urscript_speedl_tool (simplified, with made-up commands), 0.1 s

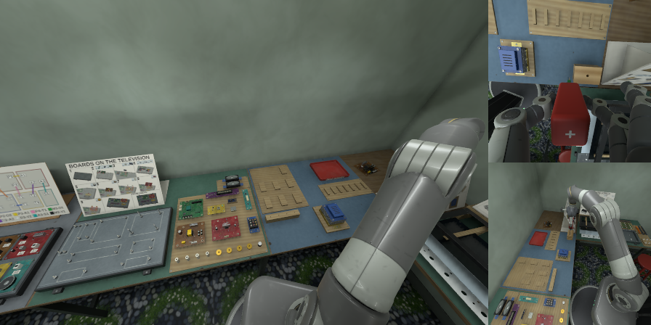R 688 561 447, 1 100 0, 98 -1 20, 35, tips 0 -31 175, 30 95 176, 0 27 178, -30 95 176. Base. Camera 824, 0 68 73, 100 0 0

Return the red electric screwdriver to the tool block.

speedl(in_tool([-0.001, 0.150, 0.011, -0.02, 0.02, 0.09]), a=5)
rq_move(221)
set_thumb([0.000, 0.000, 0.000])
set_index([0.000, 0.000, 0.000])
set_middle([0.000, 0.000, 0.000])
set_ring([0.000, 0.000, 0.000])
set_base([0.000, 0.000, 0.00])
